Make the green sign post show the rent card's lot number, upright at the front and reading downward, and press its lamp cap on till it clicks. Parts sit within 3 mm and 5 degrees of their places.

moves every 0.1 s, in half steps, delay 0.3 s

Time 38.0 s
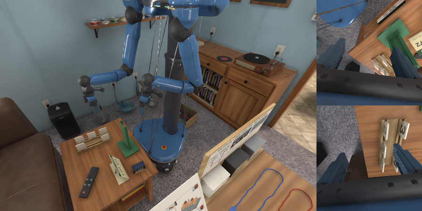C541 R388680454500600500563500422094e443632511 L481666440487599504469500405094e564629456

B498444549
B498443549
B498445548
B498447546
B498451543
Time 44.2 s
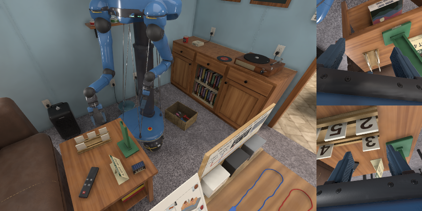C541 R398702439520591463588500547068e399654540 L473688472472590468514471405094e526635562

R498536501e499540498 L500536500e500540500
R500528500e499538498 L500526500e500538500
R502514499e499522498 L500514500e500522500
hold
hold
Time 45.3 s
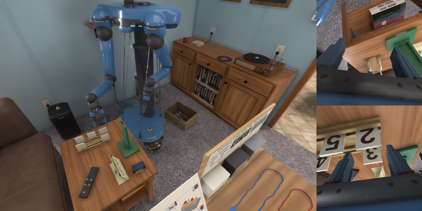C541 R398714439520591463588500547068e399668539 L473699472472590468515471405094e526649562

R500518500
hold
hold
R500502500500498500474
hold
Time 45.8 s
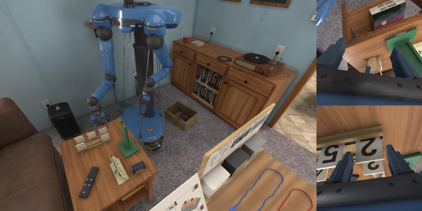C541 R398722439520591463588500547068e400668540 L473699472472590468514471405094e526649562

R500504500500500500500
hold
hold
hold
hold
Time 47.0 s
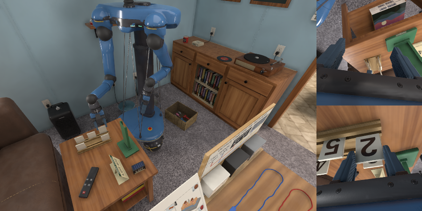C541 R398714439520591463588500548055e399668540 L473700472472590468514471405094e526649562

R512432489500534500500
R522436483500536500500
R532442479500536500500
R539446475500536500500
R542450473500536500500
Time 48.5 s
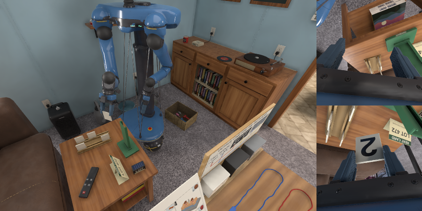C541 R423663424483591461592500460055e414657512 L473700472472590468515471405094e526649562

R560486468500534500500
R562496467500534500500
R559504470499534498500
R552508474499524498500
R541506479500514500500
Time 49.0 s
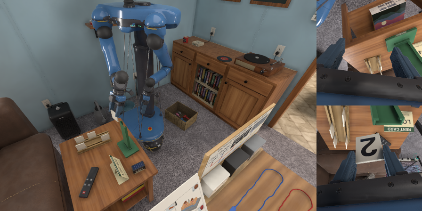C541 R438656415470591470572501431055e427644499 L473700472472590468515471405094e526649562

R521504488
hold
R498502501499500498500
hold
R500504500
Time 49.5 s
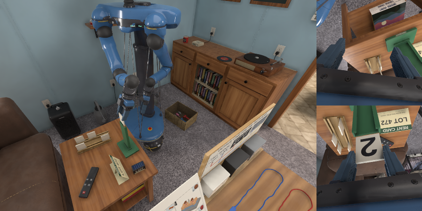C541 R449657410466591475560501420055e435633491 L473700472472590468515471405094e526649562

R501508502
R500510504
R499510503
R500512500
R500516500
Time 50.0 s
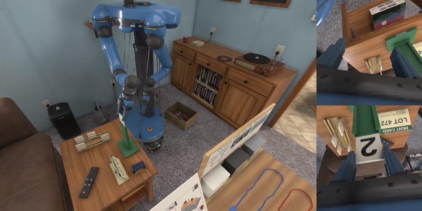C541 R449658410466591475560500420055e435634492 L473700472472590468515471405094e526649562

R500518500
R500522500
R500526500
R500532500
R500536500
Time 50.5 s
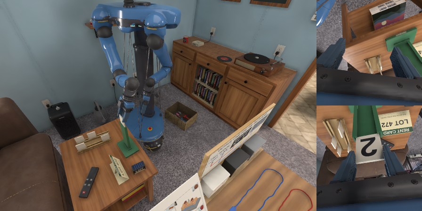C541 R449662410466591475560500420055e435635493 L473700472472590468515471405094e526649562

R501536502
R501528502
R500516500
R500506500
hold
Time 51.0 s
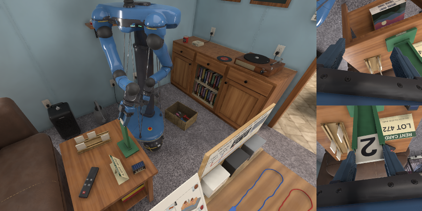C541 R449671411466591475560500420055e434637494 L473700472472590468515471405094e526649562

hold
R500502500500500500513
hold
hold
hold
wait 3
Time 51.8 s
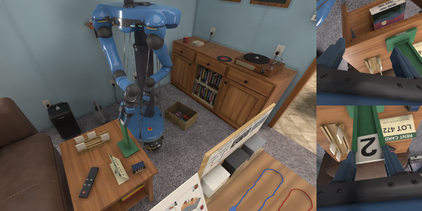C541 R449672411466591475560500420060e434638495 L473700472472590468515471405094e526649562

hold
R489486502500498500500
R476474502500492500500
R454486504500482500500
R433508504500472500500
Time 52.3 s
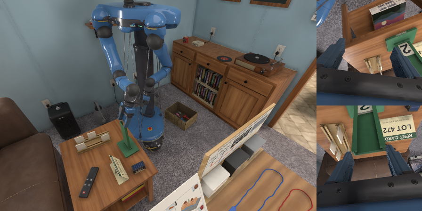C541 R449672411466591475560500420068e434638495 L473700472472590468515471405094e526649562

R421522504500468500500
R418528506500466500500
R421534507500464500500
R422538506500464500500
R424540505500466500500
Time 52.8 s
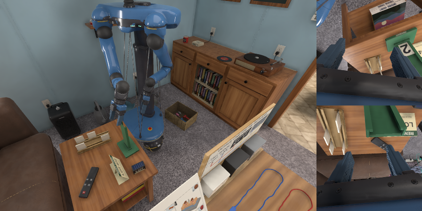C541 R435670412472591469575500433068e424646500 L473700472472590468514471405094e526649562

R425542506498466501500
R425542506498466501500
R425542506501464502500
R426542508501464502500
R426544508500466500500
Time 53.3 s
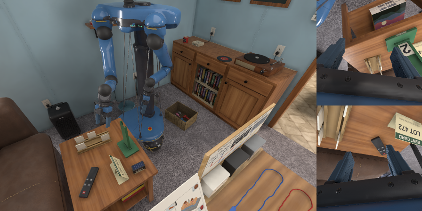C541 R413680413485591461593499462068e410657510 L473700472472590468515471405094e526649562

R426544508500466500500
R426544508500464500500
R426542508500464500500
R426542508500466500500
R424542509500466500500
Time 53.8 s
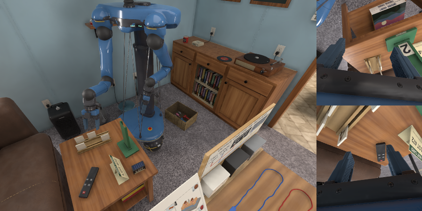C541 R392691415498591458600500496068e399661517 L473700472472590468515471405094e526649562

R426542508500464500500
R429544509498464501500
R436548509498468501500
R453548506501476502500
R474542503501486502500
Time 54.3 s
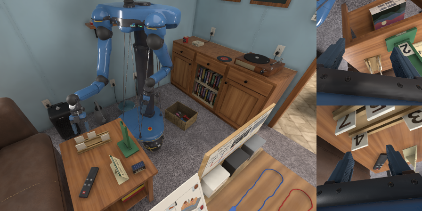C541 R371703417513591460595499530068e389659516 L473700472472590468515471405094e526649562

R489526502
hold
hold
R500502500500500500500
hold
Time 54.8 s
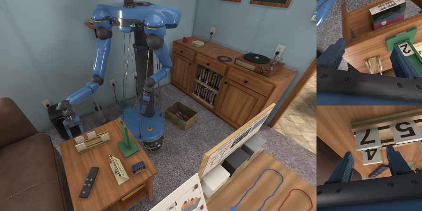C541 R361714419520591463588500548068e382656513 L473700472472590468514471405094e526649562

R500504500
R501520502
R501536502
R500538500
R500530500
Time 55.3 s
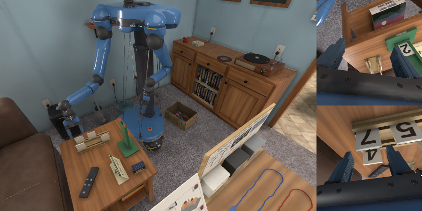C541 R361714419520591463588500548068e382656513 L473700472472590468514471405094e526649562

R498518501
hold
R500502500
hold
R500504500498500501474
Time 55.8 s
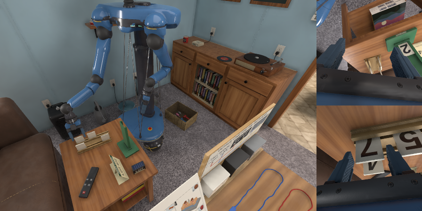C541 R361722419520591463588500548068e382656512 L473700472472590468514471405094e526649562

hold
hold
hold
hold
hold
hold
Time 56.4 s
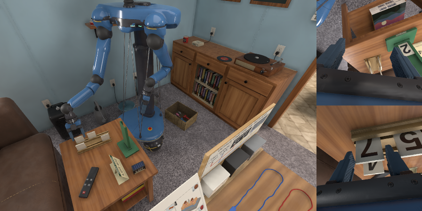C541 R361722419520591463588500548057e382656513 L473700472472590468514471405094e526649562

hold
R500478500
R500450500
R500428500
R502414499501502497500
R508408498501514497500
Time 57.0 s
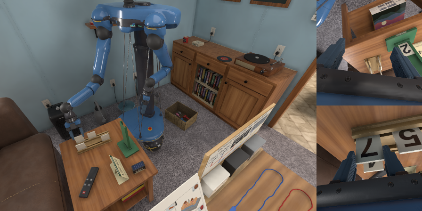C541 R361718419520591462588501548055e382656513 L473700472472590468514471405094e526649562

R517410497500528500500
R536422495500536500500
R558432492502536499500
R571440491502536499500
R576448491500536500500
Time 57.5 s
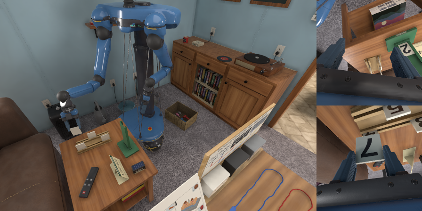C541 R363694419514590460594500534055e384658515 L473700472472590468514471405094e526649562

R577452490500536500500
R577452490500536500500
R578450492500536500500
R578450492502536499500
R580452491502536499500
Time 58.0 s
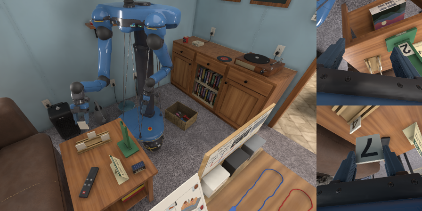C541 R383677416499591458600500499055e394659513 L473700472472590468514471405094e526649562

R581456492500536500500
R581460492500536500500
R584464493499536498500
R588472493499536498500
R590478492500534500500
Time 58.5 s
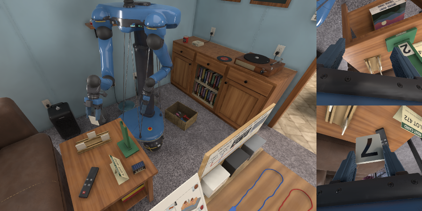C541 R405664414485591461594501465055e406654506 L473700472472590468515471405094e526649562

R593486493500534500500
R593494493500536500500
R588500493500534500500
R582504494499530498500
R567506496499522498500
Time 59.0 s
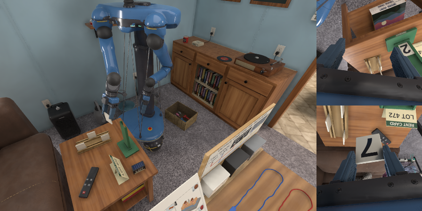C541 R430657412472591468576500435055e422645497 L473700472472590468515471405094e526649562

R549504497499512498500
R524504498
R506502499
R500502500502500499500
hold
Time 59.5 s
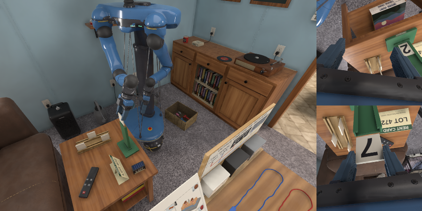C541 R449658411466591474560500420055e435635492 L473700472472590468515471405094e526649562

hold
R498506501499500503500
R498510501
R499512503
R500512500
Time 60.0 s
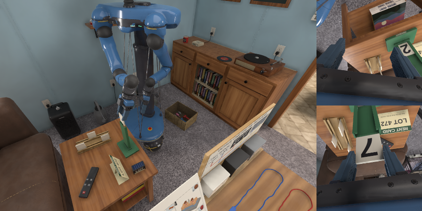C541 R449658410467591475560500420055e435634492 L473700472472590468515471405094e526649562

R500514500
R500518500
R500522500
R500524500
R500532500
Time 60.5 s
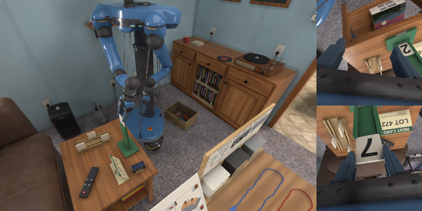C541 R449661411466591475560501420055e435635493 L473700472472590468515471405094e526649562

R500538500
R500536500
R500528500
R500516500
hold
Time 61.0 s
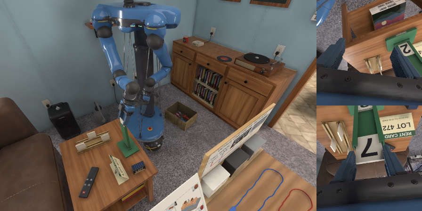C541 R449669411466590475560501420055e434637494 L473700472472590468515471405094e526649562

hold
hold
R500502500500502500513
hold
hold
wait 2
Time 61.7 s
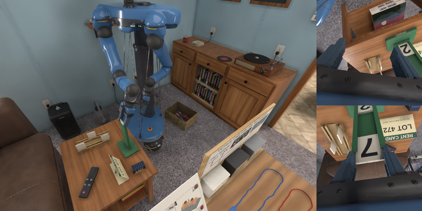C541 R449672411466591475560501420055e434638495 L473700472472590468515471405094e526649562

hold
hold
hold
hold
R491486501500496500500
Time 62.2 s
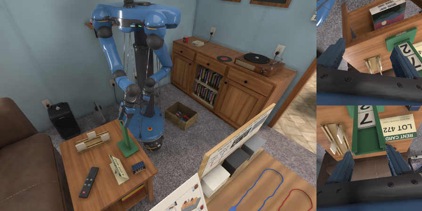C541 R449672411466591475559501420068e434638495 L473700472472590468515471405094e526649562

R478474499500490500500
R455488494500482500500
R436508493500472500500
R426522492500466500500
R426530492500466500500
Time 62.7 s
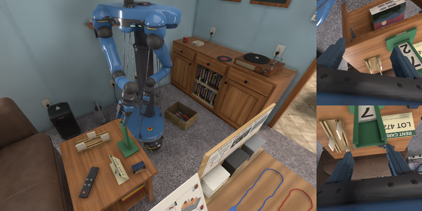C541 R446668410467590473564500423068e433638495 L473700472472590468515471405094e526649562

R429534493500466500500
R432536493500464500500
R432538493500464500500
R432540493500466500500
R433542492500466500500
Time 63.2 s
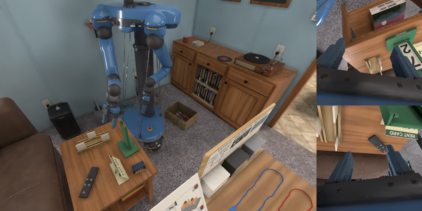C541 R426675408478591464585500447068e419649501 L473700472472590468514471405094e526649562

R434542494500466500500
R434542494500466500500
R434542494498464501500
R433542495498464501500
R433542495500466500500
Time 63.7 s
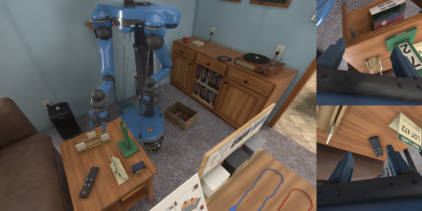C541 R407686406491591459598500479068e407655507 L473700472472590468515471405094e526649562

R434542494500466500500
R434542494500466500500
R434542497500466500500
R435542496500464500500
R438544497500464500500
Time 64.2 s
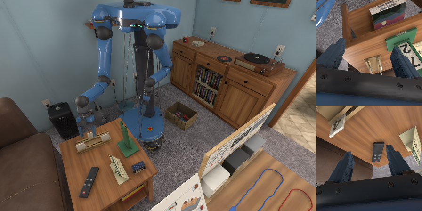C541 R388697405505591458599500513068e397656508 L473700472472590468515471405094e526649562

R441546497500468500500
R458548499500476500500
R475544501500486500500
R488526500498494501500
hold
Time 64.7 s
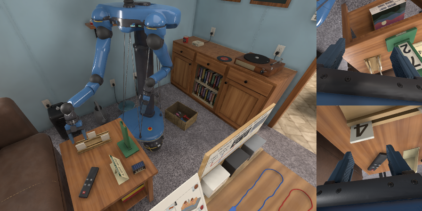C541 R371709404519591462590499543068e385650502 L473700472472590468514471405094e526649562

hold
hold
hold
hold
hold
